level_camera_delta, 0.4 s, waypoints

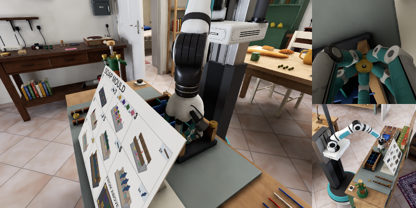R 76 332 358, 0 100 0, -74 0 68, 20, tips 0 -18 146, 18 -5 146, 11 15 146, -10 14 145, -17 -5 146. Base. Camera 441, 0 52 86, 100 0 0

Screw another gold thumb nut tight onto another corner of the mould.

R501499499500592500485t500511494i483502491m489488491r510488492l519502489 B500500500
